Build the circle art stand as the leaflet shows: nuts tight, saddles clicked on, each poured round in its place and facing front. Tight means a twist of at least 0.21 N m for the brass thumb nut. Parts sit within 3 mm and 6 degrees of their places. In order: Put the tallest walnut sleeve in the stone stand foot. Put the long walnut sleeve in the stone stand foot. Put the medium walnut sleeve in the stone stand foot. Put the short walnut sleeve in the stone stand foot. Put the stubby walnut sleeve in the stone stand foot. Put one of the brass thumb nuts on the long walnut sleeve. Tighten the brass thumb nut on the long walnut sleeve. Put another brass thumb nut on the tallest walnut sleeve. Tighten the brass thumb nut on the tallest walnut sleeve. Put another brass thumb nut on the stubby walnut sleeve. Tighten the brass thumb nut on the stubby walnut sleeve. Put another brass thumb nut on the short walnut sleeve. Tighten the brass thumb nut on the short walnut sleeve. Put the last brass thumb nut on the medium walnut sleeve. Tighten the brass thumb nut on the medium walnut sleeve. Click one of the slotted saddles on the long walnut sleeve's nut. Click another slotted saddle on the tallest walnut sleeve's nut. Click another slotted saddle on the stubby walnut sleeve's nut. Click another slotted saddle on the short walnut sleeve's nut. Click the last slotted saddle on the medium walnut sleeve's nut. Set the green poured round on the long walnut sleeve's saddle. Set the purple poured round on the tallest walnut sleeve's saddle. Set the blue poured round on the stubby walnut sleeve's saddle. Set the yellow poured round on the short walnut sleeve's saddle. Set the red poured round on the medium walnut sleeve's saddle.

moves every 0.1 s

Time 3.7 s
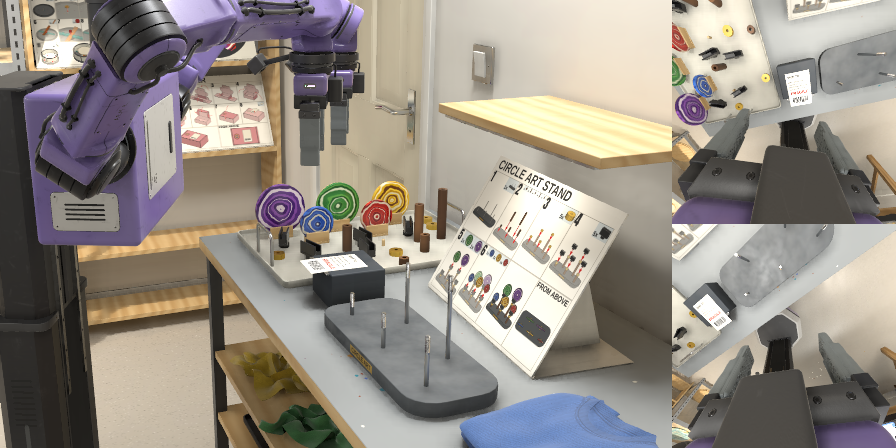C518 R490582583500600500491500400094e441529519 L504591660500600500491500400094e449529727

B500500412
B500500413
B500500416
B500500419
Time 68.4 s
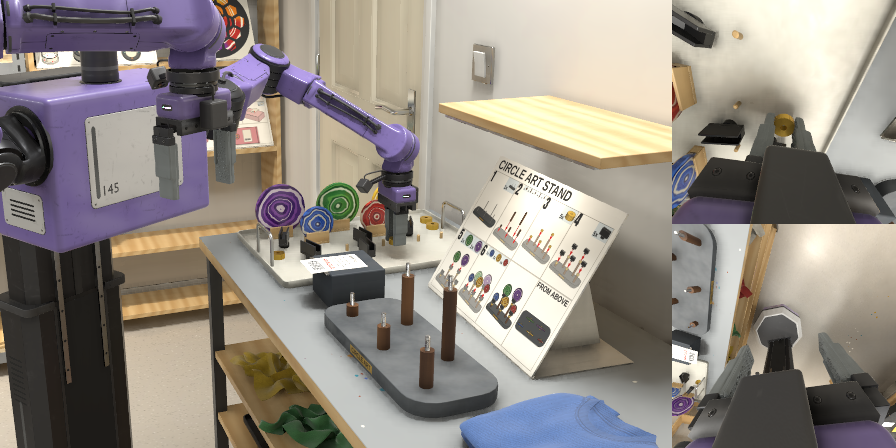C518 R454582538500600500440500420094e375529510 L534658709500600500538500408027e462567732

L481450447500496500500
L477458434500496501500
L476469426500495501500
L476475422500495501500
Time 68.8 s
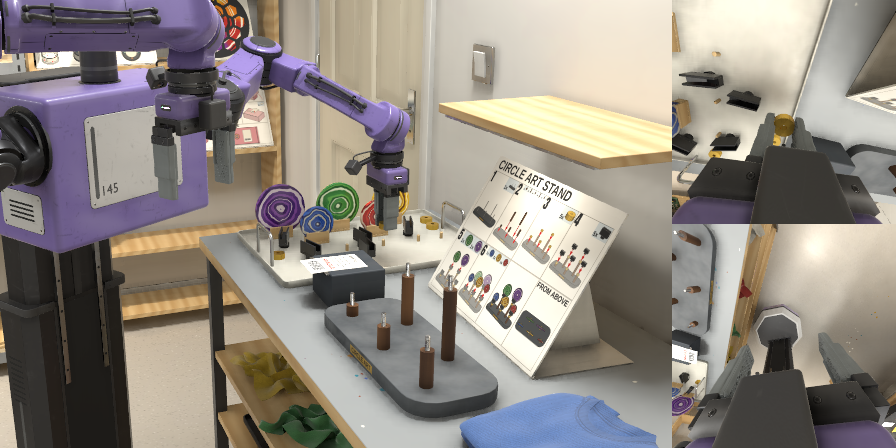C518 R454582537500600500440500420094e375529510 L527644688500600501543500410027e459563732

L478479420499495501500
L481479419499494501500
L486479418499494500500
L491479417500494500500
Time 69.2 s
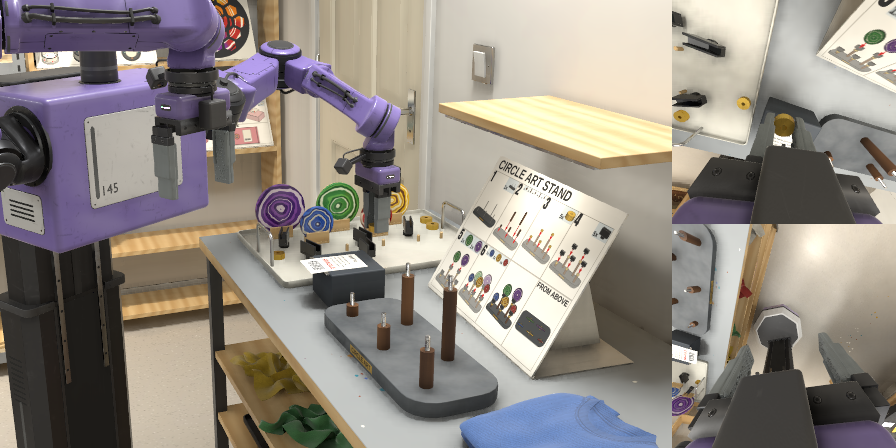C518 R454582537500600500440500420094e375529510 L521637662500600500549500413027e471564729

L497480417500495500500
L503480417499495500500
L510479418499495500500
L516479419499494500500
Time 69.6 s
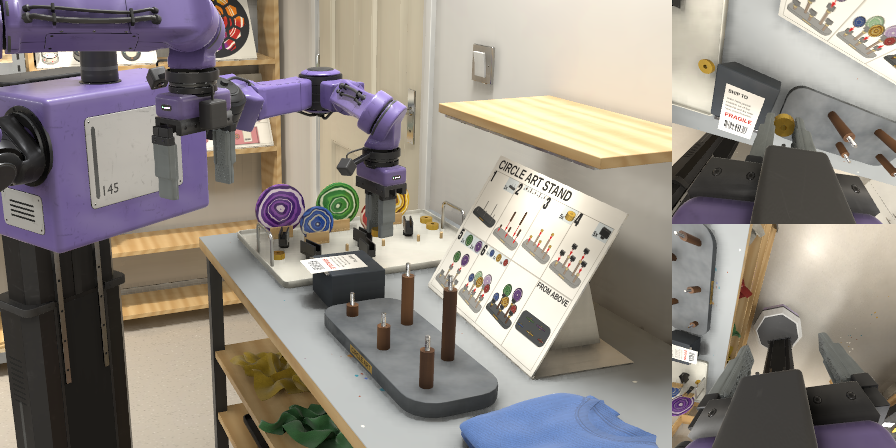C518 R454582537500600500440500420094e375529510 L521631638500600500553501415027e493576716

L521479422499494500500
L524481426500495500500
L524484438500496499500
L521488453500497499500
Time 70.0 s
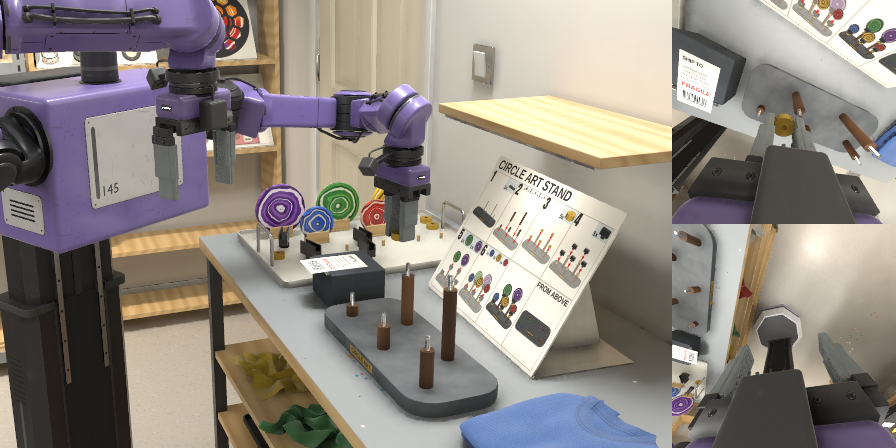C518 R454582537500600500440500420094e375529510 L530624611499600501558501419027e510584693

L513493473
L506497488499499499500
L502499498
hold
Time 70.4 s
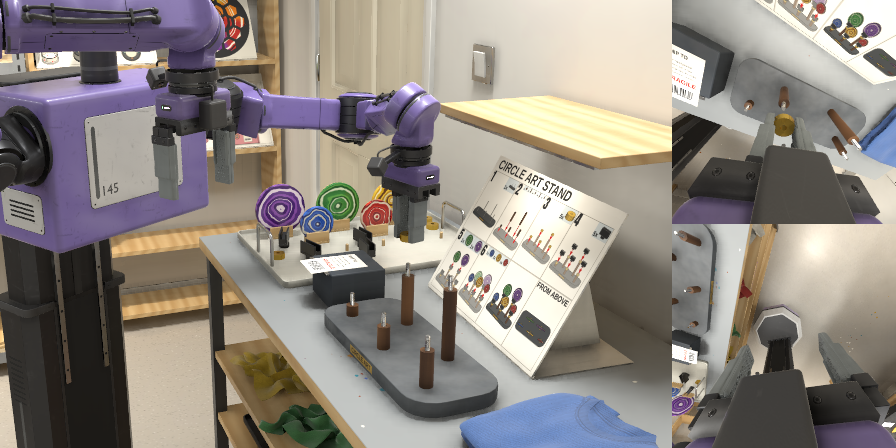C518 R454582537500600500440500420094e375529510 L532623606500600500559500420027e512584685

hold
hold
L500512501500506500500
L500524501500511500500
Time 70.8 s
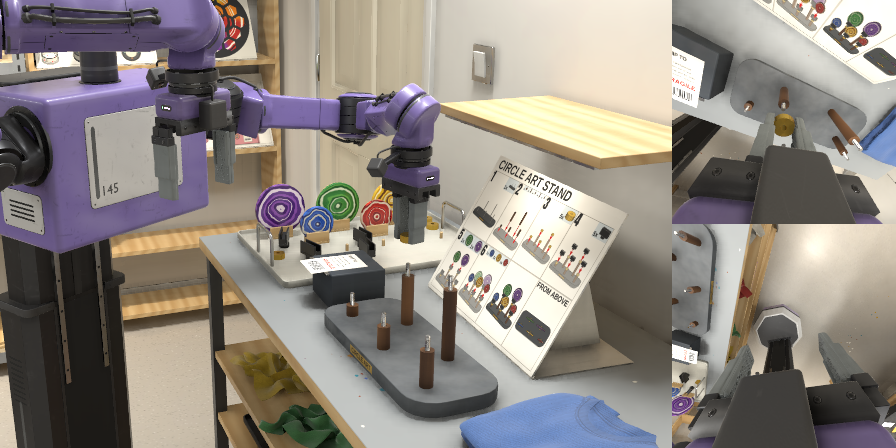C518 R454582537500600500440500420094e375529510 L532624606500600500557500418027e512585686

L500530502500512500500
L500527501500508500500
L500521500500504500500
L499515500
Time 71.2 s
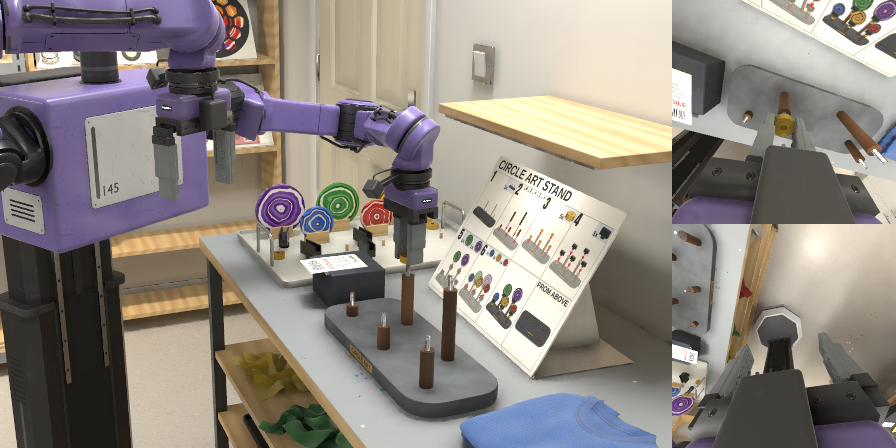C518 R454582537500600500440500420094e375529510 L532633606500600500549500413027e511588687

L499509500
hold
hold
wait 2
L500503500
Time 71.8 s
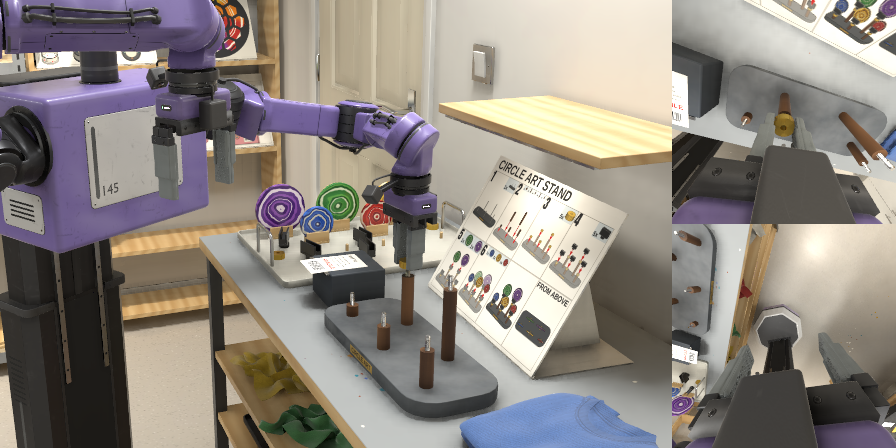C518 R454582537500600500440500420094e375529510 L532635606500600500549500413027e511589687

L500507500
L500510500
L500510500500504500500e499507499
L500507500499523500500e498509500
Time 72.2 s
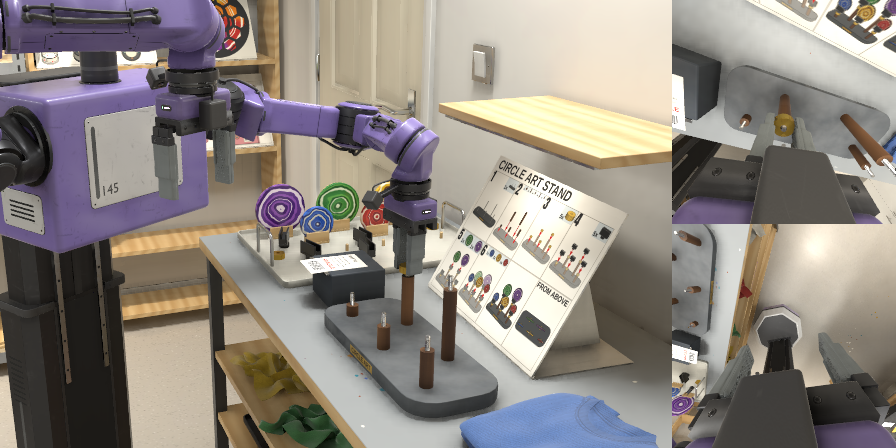C518 R454582537500600500440500420094e375529510 L532638606500600500548500412027e511590687

L500503500499546500500e498510499
L500502500500563500500
L500502500500571500500e498510499
L500502500500573500500
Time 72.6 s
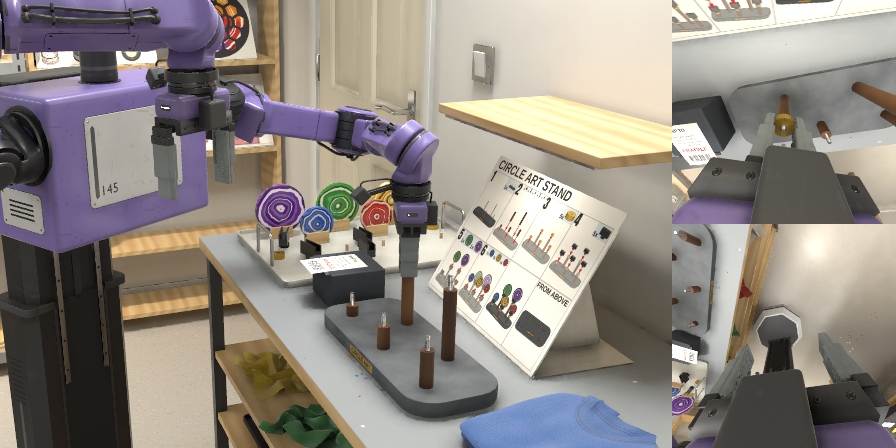C518 R454582537500600500440500420094e375529510 L532638606500600500491500400027e511593687

L500502500500573500500e498512497
L500502500500573500500
L500502500500573500500
L500502500500573500500
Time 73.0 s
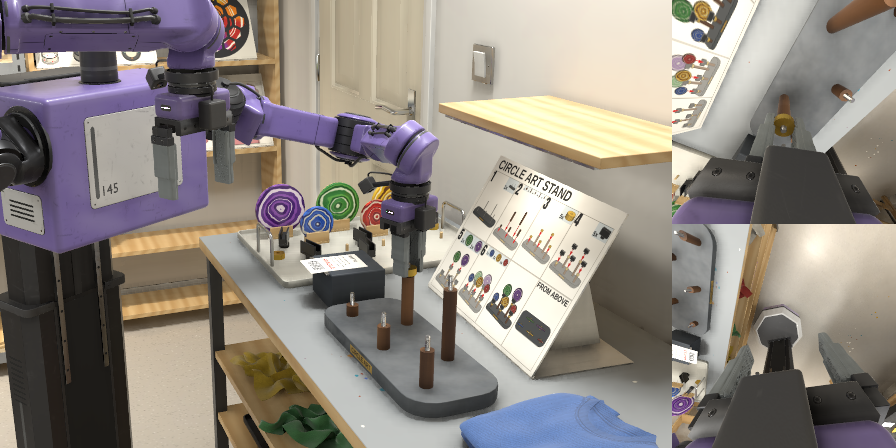C518 R454582537500600500440500420094e375529510 L532638606500600500420500440027e510596686

L500502500500573500500e500498501
L500502500500573500500
L500502500500574500500
L500502500500574500500
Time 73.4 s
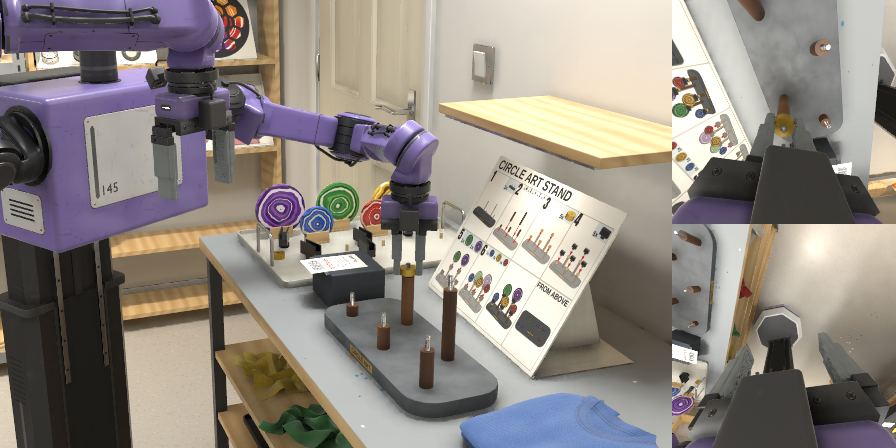C518 R454582538500600500440500420094e375528510 L532638606500600500402500519027e510595686

L500502500500574500500
L500502500500573500500e500500501
L500502500500573500500
L500502500500573500500
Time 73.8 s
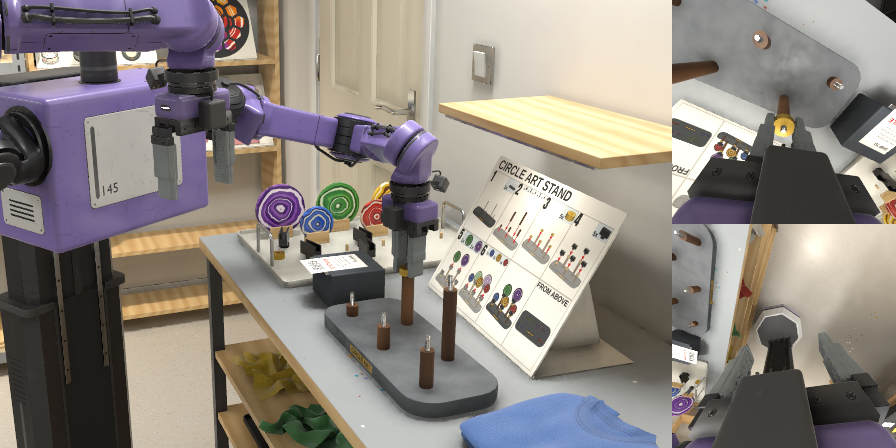C518 R454582537500600500440500420094e375529510 L532638606500600500440500580027e510595686

L500502500500573500500
L500502500500573500500e500499501
L500502500500573500500
L500502500500573500500
